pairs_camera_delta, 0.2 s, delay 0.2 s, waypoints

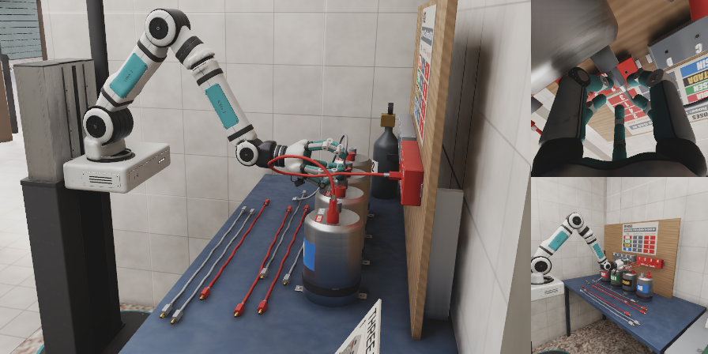R 200 -33 1352, 96 15 -26, 9 -97 -22, 44, tips 0 -27 143, 29 -9 146, 19 25 145, -18 25 146, -29 -9 146. Base. Camera 635, 0 -96 -29

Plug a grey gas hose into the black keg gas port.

position x=-8 y=+11 z=+5 rotation rx=+0.7 ry=-0.1 rz=+0.3 grip=+14 thumb thumb_x=+0 thumb_y=-17 thumb_z=+3 index index_x=+0 index_y=+0 index_z=+0 middle middle_x=-4 middle_y=+7 middle_z=+2 ring ring_x=+0 ring_y=+0 ring_z=+0 little little_x=+0 little_y=+0 little_z=+0 | base forward=+0 left=+0 turn_left=+0.0
